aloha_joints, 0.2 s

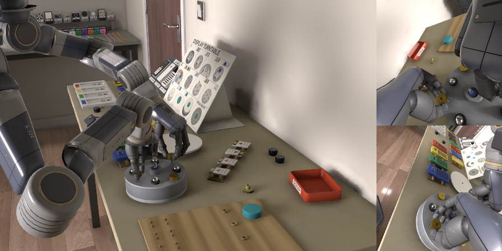R joints 50 52 -92 108 70 -66 -27, 375 -37 79, 0 0 -100, 16 99 0, 16, tips 15 30 124, 24 62 126, 6 61 125, -10 43 56, -22 42 51. L joints 41 68 -100 104 43 -56 41, 472 49 80, 0 0 -100, -84 55 0, 15, tips 15 -31 124, 24 -61 126, 6 -62 125, -10 -43 56, -22 -42 50. Torso joints 588. Base. Camera 344 -1062 596, 15 92 -36, 99 -17 -2
[0.708, 1.186, -1.744, 1.819, 0.746, -0.981, 0.714, 0.16, 0.015, -0.031, 0.124, 0.024, -0.061, 0.126, 0.006, -0.062, 0.125, -0.010, -0.043, 0.056, -0.022, -0.042, 0.050, 0.870, 0.915, -1.606, 1.890, 1.215, -1.149, -0.473, 0.17, 0.015, 0.030, 0.124, 0.024, 0.062, 0.126, 0.006, 0.061, 0.125, -0.010, 0.043, 0.056, -0.022, 0.042, 0.051, 0.588, 0.000, 0.000, 0.000]

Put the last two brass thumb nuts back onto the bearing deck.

[0.711, 1.168, -1.759, 1.807, 0.725, -0.966, 0.714, 0.01, 0.017, -0.044, 0.120, 0.023, -0.053, 0.123, 0.005, -0.057, 0.123, -0.011, -0.043, 0.056, -0.021, -0.042, 0.050, 0.876, 0.913, -1.633, 1.878, 1.208, -1.123, -0.483, 0.02, 0.016, 0.039, 0.122, 0.023, 0.055, 0.124, 0.006, 0.059, 0.124, -0.010, 0.043, 0.056, -0.022, 0.042, 0.051, 0.587, 0.000, 0.000, 0.000]
